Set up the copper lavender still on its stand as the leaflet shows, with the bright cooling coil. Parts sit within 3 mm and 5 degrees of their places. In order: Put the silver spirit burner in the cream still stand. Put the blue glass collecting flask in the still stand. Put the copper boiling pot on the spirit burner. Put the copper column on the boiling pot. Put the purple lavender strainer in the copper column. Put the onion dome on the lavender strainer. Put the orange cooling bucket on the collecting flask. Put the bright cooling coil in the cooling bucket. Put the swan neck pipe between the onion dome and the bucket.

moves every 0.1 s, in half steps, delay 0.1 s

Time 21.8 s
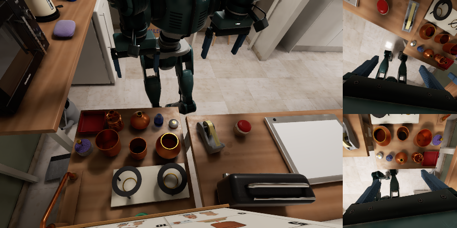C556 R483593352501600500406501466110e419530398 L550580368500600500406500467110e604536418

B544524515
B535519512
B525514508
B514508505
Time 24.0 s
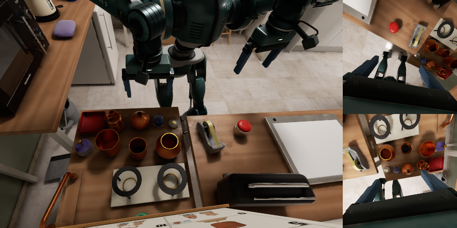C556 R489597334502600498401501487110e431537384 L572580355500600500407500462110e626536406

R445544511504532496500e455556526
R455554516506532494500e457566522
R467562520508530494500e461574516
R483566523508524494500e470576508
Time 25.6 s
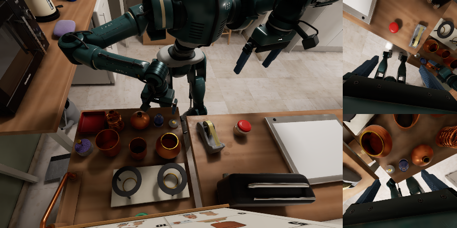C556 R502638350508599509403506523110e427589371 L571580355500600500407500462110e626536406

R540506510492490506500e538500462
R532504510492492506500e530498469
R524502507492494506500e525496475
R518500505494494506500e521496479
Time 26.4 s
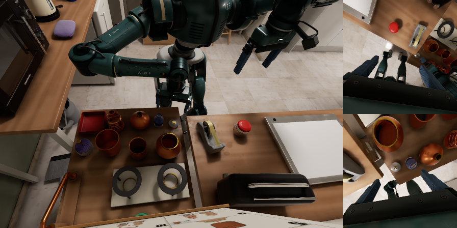C556 R514640353500600500401500513110e439589359 L572580355500600500407500462110e626536406

hold
hold
R512522505500500500460
R524546509500500500460
R531572512500500500460
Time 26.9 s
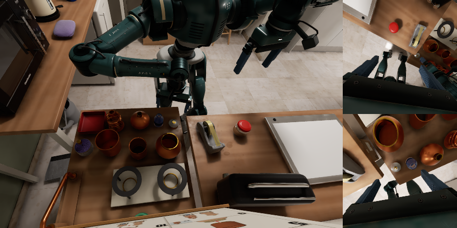C556 R514641353500600500401500513107e439590359 L571580355500600500407500462110e627536406

R529584512498500498460
R520580509498500500460
R510566505500500500460
R504546502500500500460
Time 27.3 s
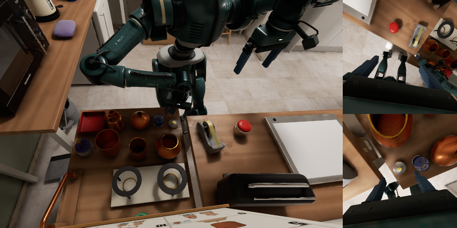C556 R520657355500600500401500513071e445598357 L571580355500600500407500462110e626536406

R500528500500500498463
R500514500
R500508500
R500504500
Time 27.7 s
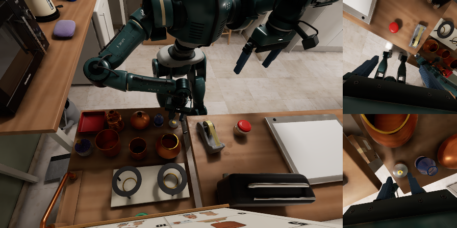C556 R521664355500600500401500513035e445601358 L571580355500600500407500462110e626536406

R500502500
hold
hold
R498510500
R496522500
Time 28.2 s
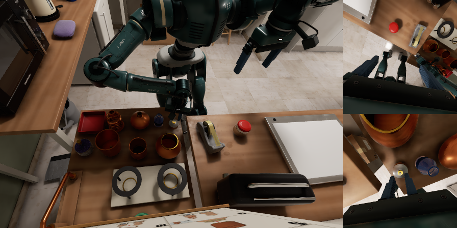C556 R521665355501600500401501513025e446601358 L571580355500600500407500462110e626536406

R496532500
R500534500e506506498
R500530500
R500522498
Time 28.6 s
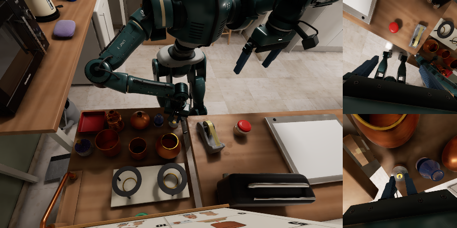C556 R520671355500600500401500513025e446603358 L571580355500600500407500462110e626536406

R500516500
R502510500
hold
R500502500500500500483
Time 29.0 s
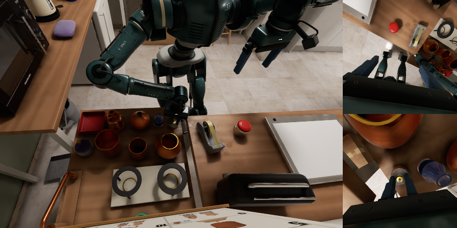C556 R520674355500600500401500513025e446603358 L571580355500600500407500462110e626536406

hold
hold
hold
R500500500
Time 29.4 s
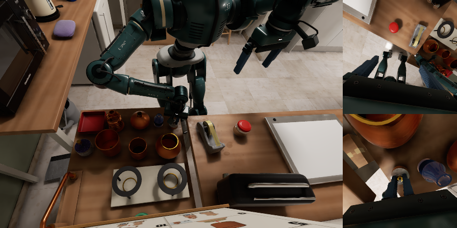C556 R520674355500600500401500513015e446604358 L571580355500600500407500462110e626536406

R500480500
R500452500
R500420498
R500400496
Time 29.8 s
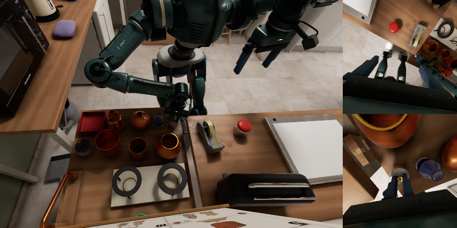C556 R520668355501600500401501513015e446602358 L571580355500600500407500462110e626536406

R501392484
R500400468
R499428436
R497460408
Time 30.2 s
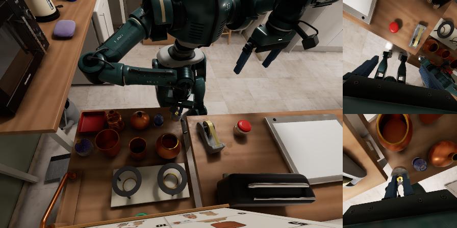C556 R520646350501600500401501513015e444594356 L571580355500600500407500462110e626536406

R497488392500500502500e515486487
R496502388e525490483
R496508386
R496510386
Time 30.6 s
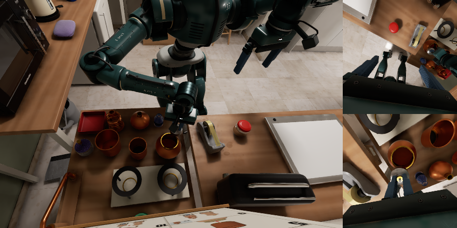C556 R519644328500600501401499513015e448591353 L571580355500600500407500462110e626536406

R496510386
R496510386
R496510386
R498514390
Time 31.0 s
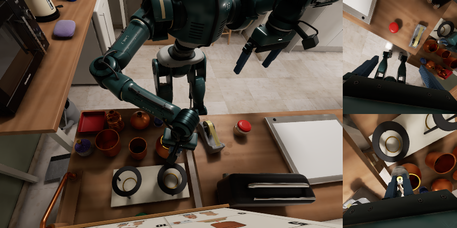C556 R518646304500600501401500513015e456592349 L571580355500600500407500462110e626536406

R497520404
R498526424
R498528456
R499526482
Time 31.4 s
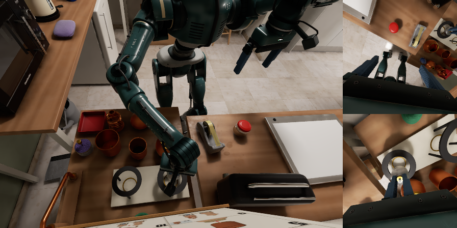C556 R518650286500600501401500513015e469592345 L572580355500600500407500462110e626536406

R500520496
R500512500
hold
hold
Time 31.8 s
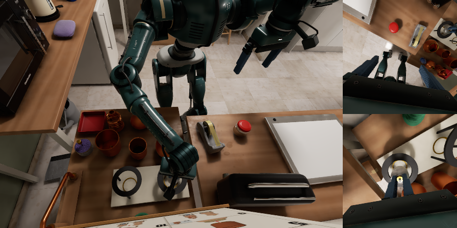C556 R518653285500600500401500513015e472594345 L571580355500600500407500462110e626536406

hold
R500504500e500492498
R500514500e502496498
R500538500
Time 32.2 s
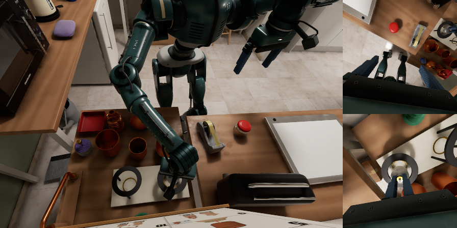C556 R518654285500600500401500513015e472594345 L571580355500600500407500462110e626536406

R500560502
R500560500
R500546500500500500500
R502532500
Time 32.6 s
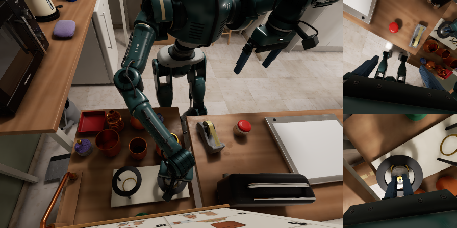C556 R518665285500600500401500513015e473598345 L571580355500600500407500462110e626536406

R500522500
R500514500
R500508500500500500510
R502504500500500500508
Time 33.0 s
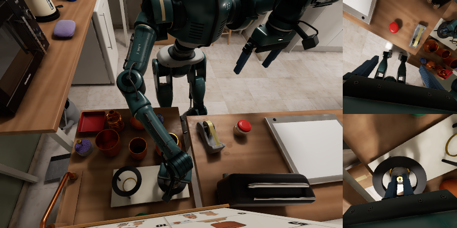C556 R518670285500600500401500513016e475600346 L571580355500600500407500462110e626536406

hold
hold
R498498502
R498478502
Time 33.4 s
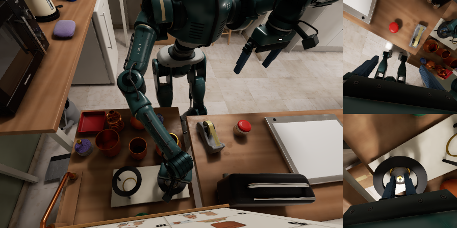C556 R518670285500600500401500513023e476600346 L571580355500600500407500462110e626536406

R498452504
R495426520
R490418544500500500513
R482436573e419472516
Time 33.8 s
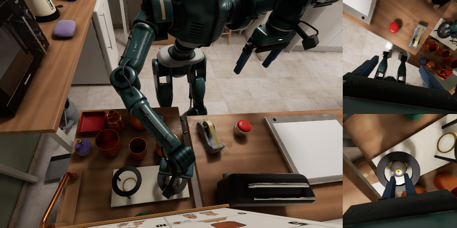C556 R517659288500600500401500513023e471597345 L572580355500600500407500462110e626536406

R477464597
R472486611
R472496613
R472500613
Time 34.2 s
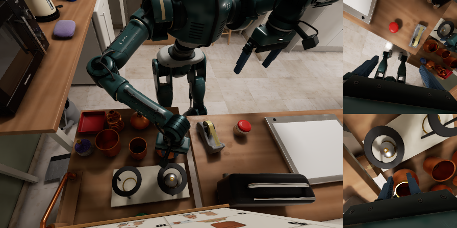C556 R512651308500600499401500513036e453593351 L571580355500600500407500462110e626536406

R472500613
R472498613
R472500615
R472502615e450480542
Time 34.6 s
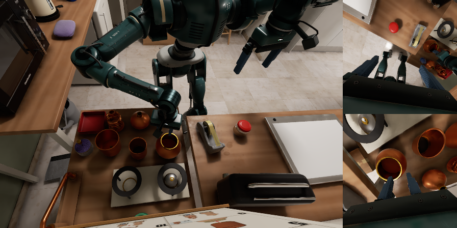C556 R506651331500600499401500513036e439592360 L571580355500600500407500462110e626536406

R472504611
R477510597
R482518579
R490524548
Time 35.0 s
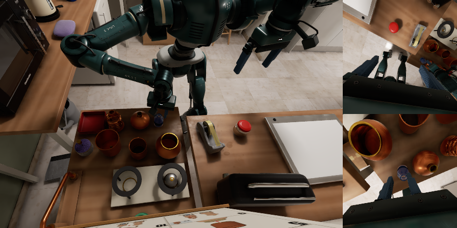C556 R501653352500600499401500513036e429588368 L571580355500600500407500462110e627536406

R495526520
R498520504502500500500
R500510498
R500504500
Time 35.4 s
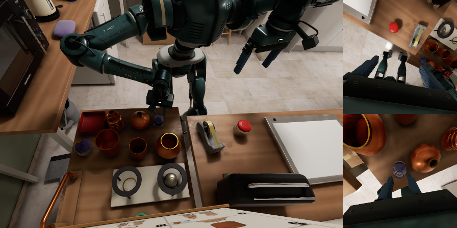C556 R500657357500600500401500513036e428589370 L571580355500600500407500462110e627536406

R500502500
hold
hold
R500518502
R502536502
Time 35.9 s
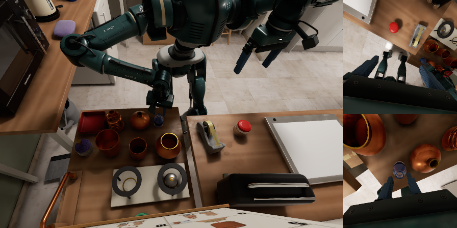C556 R500657356500600500401500513036e428589370 L571580355500600500407500462110e627536406

R502538502
R502526500
R500514500
R500508500
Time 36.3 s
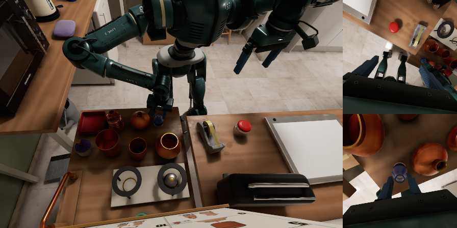C556 R501664357500600500401499513036e429592370 L571580355500600500407500462110e627536406

hold
hold
R500500500500500500483
hold
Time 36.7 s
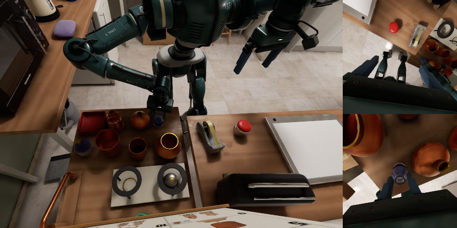C556 R501665357500600500401499513036e429592370 L571580355500600500407500462110e627536406

hold
hold
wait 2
R500496500500500500492
R500476500
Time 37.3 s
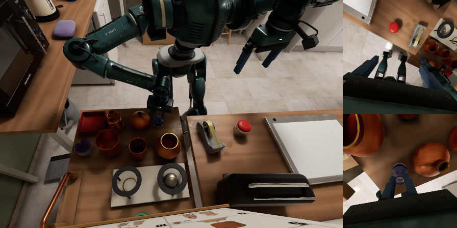C556 R501665357500600500401499513024e429592370 L571580355500600500407500462110e627536406

R498452498
R498424496
R497408486
R486418457
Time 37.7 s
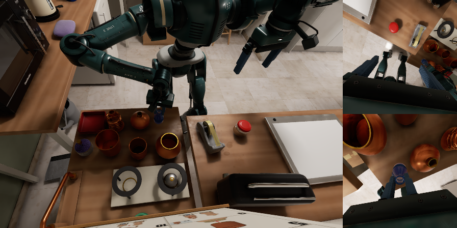C556 R500653356500600500401500513024e427589371 L571580355500600500407500462110e627536406

R476442427
R469464404
R467474396
R467478396
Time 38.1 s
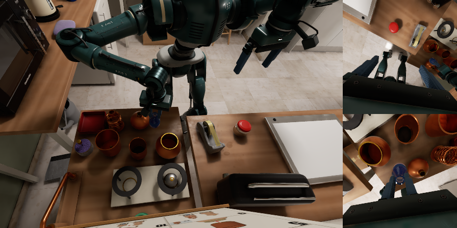C556 R495642340500600501401500513024e426585371 L571580355500600500407500462110e627536406

R467478396
R467478396e521496475
R467478396e525494471
R467478394
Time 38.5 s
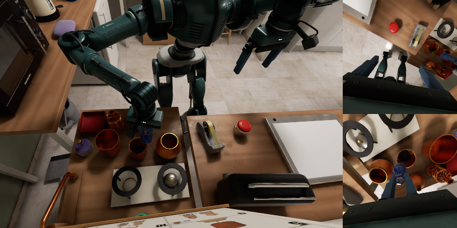C556 R488637319500600501401500513024e430585367 L571580355500600500407500462110e626536406

R465480394
R465480396
R465482396
R467488396
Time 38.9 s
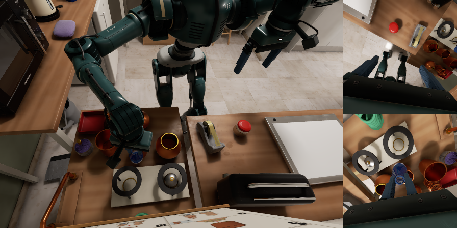C556 R481632297500600501401500513024e437585360 L571580355500600500407500462110e626536406

R469502402
R479544433
R490582467
R495594490
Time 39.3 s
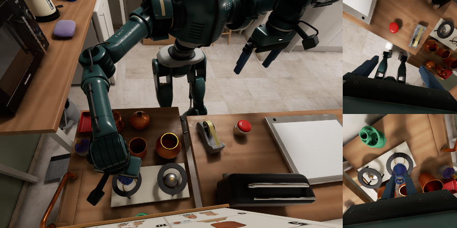C556 R476637280500600501401500513024e450585351 L572580355500600500407500462110e626536406

R498580498
R500556500e506518498
R500536500e504506498
R502518500
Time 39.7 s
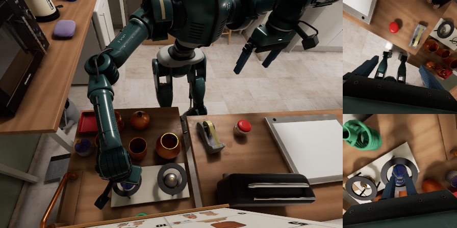C556 R475652279500600500401500513024e452591351 L571580355500600500407500462110e626536406

R500510500
hold
hold
hold
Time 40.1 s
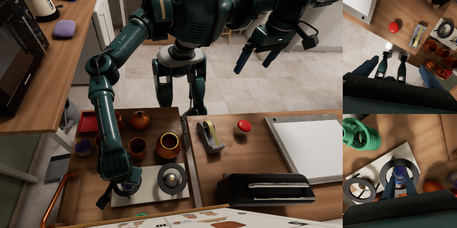C556 R475654279500600500401500513024e453592351 L571580355500600500407500462110e626536406

R502504500
R502510500
R502520502
R500526502
R500526500
